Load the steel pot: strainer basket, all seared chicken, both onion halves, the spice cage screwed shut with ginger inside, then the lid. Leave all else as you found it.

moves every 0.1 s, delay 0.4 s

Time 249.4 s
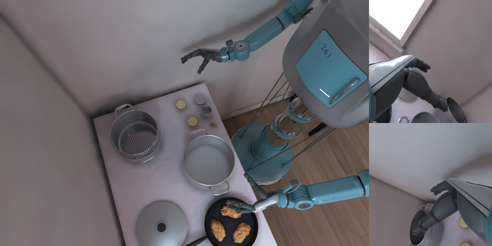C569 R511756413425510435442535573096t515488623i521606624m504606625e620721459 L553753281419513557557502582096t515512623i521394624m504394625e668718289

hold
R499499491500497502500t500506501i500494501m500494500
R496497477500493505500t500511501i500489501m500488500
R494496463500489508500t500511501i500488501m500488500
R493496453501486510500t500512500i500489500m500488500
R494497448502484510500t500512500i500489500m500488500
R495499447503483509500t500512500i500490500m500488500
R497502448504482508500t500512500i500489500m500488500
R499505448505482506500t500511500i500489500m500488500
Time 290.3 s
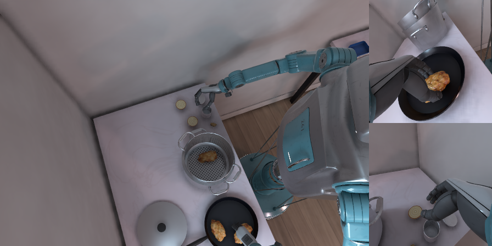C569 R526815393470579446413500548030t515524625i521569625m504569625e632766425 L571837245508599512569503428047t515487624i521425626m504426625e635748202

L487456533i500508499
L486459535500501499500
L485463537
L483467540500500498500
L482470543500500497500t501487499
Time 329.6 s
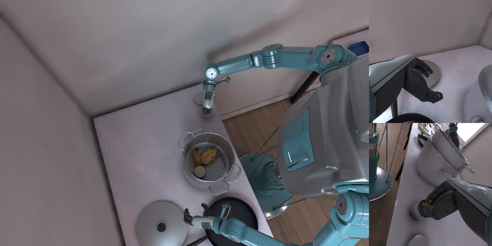C569 R534829394500600500481500402014t515530624i521560626m504560626e601755425 L517816268477578558593500536059t515490624i521416625m504416625e617766222

Rt500498500i500502500m500503500
Rt500496500i500506500m500506500
R500500500499500499500t500497500m500506500
Rt500499500
R500500500500500500500t500501500i500502500m500501500
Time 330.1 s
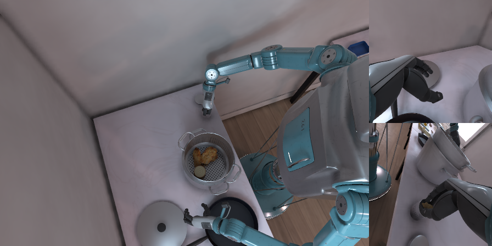C569 R534830394500600500480500402019t515528624i521562625m504562626e601756424 L517816268477578558593500536059t515490624i521416625m504416625e617766222

hold
hold
hold
R499491502500502500500
R498483505500506500500t500497500i500503500m500503500
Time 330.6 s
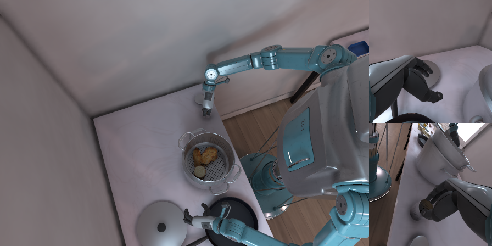C569 R535830394501600500481500402027t515525624i521568625m504568626e601756423 L517816268477578558593500536059t515490624i521416625m504416625e617766222

R495485512500513500500t500491500i500508500m500509500
R493494518500520500500t500486500i500513500m500514500
R492499522500524500500t500484500i500516500m500516500
R492502523500525500500t500483500i500516500m500516500
R491501522500525501500i500511500
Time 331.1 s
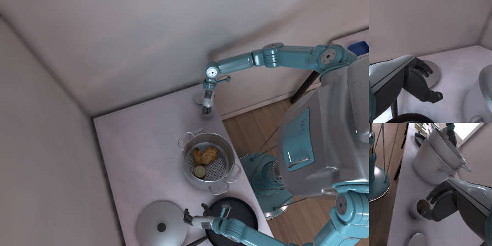C569 R534826395500600500475500403030t515524624i521570625m504570626e602755426 L517816268477578558593500536059t515490624i521416625m504416625e617766222

R491501522500525501500
R492502522500525500500
R492501521500524500500
R494501518500520500500
R495501514500515500500
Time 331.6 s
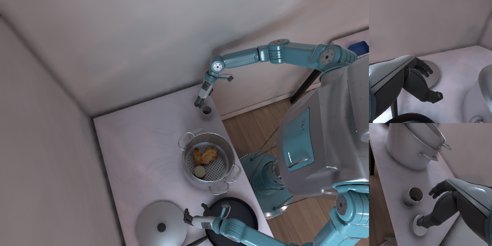C569 R529826407500600500436500423074t515502624i521591626m504592626e608755431 L517816268477578558593500536059t515490624i521416625m504416625e617766222

R497501508500508500500
hold
hold
hold
R500514499501500500500
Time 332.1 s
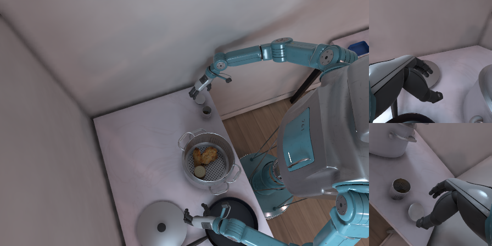C569 R525826416500600499413500451076t515501624i521592626m504592626e612755432 L517816268477578558593500536059t515490624i521416625m504416625e617766222

R500528499
R500534499
R499532500t500503500i500498500m500498500
R499526500501501501500t500509500i500492500m500492500
R500519500t500513500i500489500m500488500
R501511500t500512500i500489500m500488500
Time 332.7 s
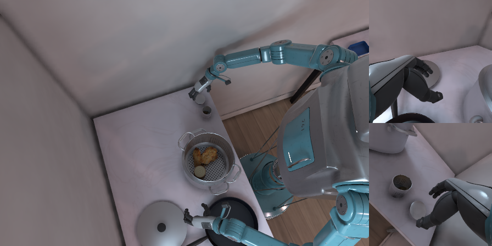C569 R525832416500600500413500451076t515501624i521592626m504592626e611757430 L517816268477578558593500536059t515490624i521416625m504416625e617766222

Rt500505500i500498500m500499499
Rt501516498i500491499m501496499
Rt502531494i499482497m501491498
Rt503537490i499475495m501487497
Rm500487497
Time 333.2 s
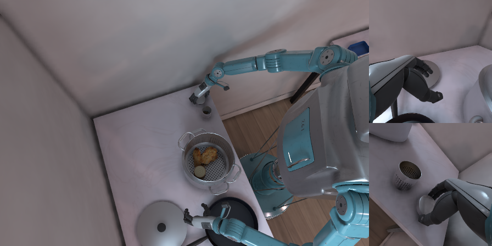C569 R525844416500600500412500452055t515512624i521582626m504582626e606760422 L517816268477578558593500536059t515490624i521416625m504416625e617766222

Rt503537489i499473494m500484496
R500493500t503534491i499476495m500485497
R500482500t502529493i499479496m501487497
R503471492500496500500t502525495i500482497m501490498e513489522
R508465477499489500500t501520497i500486499m501492499
R513464465499484499500t501517497i500488499m500493499
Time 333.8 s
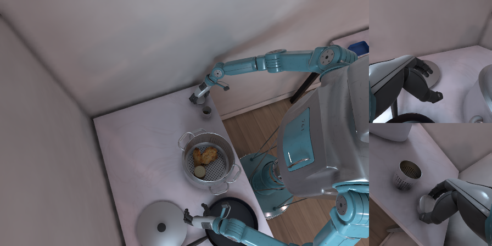C569 R525844416500600501412500452051t515515624i521581625m504581625e606760422 L517816268477578558593500536059t515490624i521416625m504416625e617766222

R515466459500481499500t501515498i499489499
R514470462500482500500
R512476468499486500500t501521497i499486498m500491499
R508485480499491500500t502527495i499482497m501490498
R503494491500495499500t502529494m501490498
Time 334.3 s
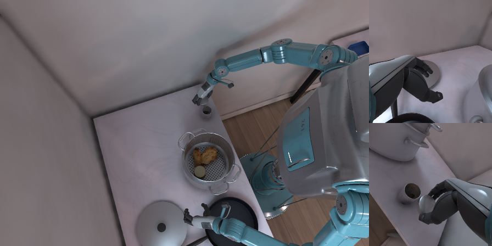C569 R528830408500600501419500441052t515514624i522581626m504581625e612756431 L517816268477578558593500536059t515490624i521416625m504416625e617766222

Rt502528494
Rt502527494
R500500500499500500500
Rt501525495i500483497
hold
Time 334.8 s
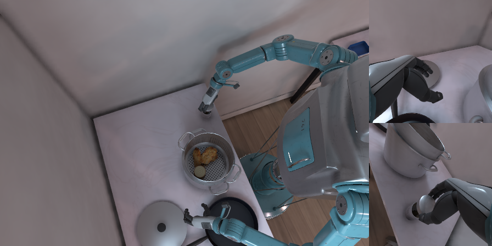C569 R534819395500600501434501425052t515514624i521580625m504581625e614753435 L517816268477578558593500536059t515490624i521416625m504416625e617766222

R500502500t501523496i499485498m500491498
R500513500i499486498
R500525500t501522496m500492498
R500527500t501521496i499487498
R500522500t501521497
